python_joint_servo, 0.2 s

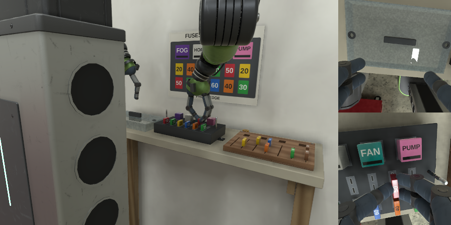R joints -25 4 84 30 -74 111, 448 -12 921, 0 -13 -99, -2 -99 13, 2, tips 0 -9 143, 12 10 146, -12 10 146. L joints 27 -4 103 38 -112 72, 405 312 986, 4 1 -100, -1 -100 -1, 80, tips 0 49 145, 12 -48 147, -12 -48 147. Torso joints 834. Base. Camera -296 -344 1118, 83 52 -22, 54 -84 1
right.servo_j([-0.431, 0.062, 1.466, 0.525, -1.293, 1.936])
right.gripper.move(0.002)
right.move_thumb(0.000, -0.009, 0.143)
right.move_index(0.012, 0.010, 0.146)
right.move_middle(-0.012, 0.010, 0.146)
left.servo_j([0.467, -0.078, 1.791, 0.670, -1.952, 1.256])
left.gripper.move(0.080)
left.move_thumb(0.000, 0.049, 0.145)
left.move_index(0.012, -0.048, 0.147)
left.move_middle(-0.012, -0.048, 0.147)
torso.move(0.834)
base.move(0.000, 0.000, 0.000)

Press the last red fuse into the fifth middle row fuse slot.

right.servo_j([-0.430, 0.065, 1.448, 0.527, -1.282, 1.929])
right.gripper.move(0.000)
right.move_thumb(0.000, 0.016, 0.128)
right.move_index(0.012, -0.016, 0.131)
right.move_middle(-0.012, -0.017, 0.131)
left.servo_j([0.466, -0.076, 1.789, 0.670, -1.951, 1.257])
left.gripper.move(0.081)
left.move_thumb(0.000, 0.049, 0.146)
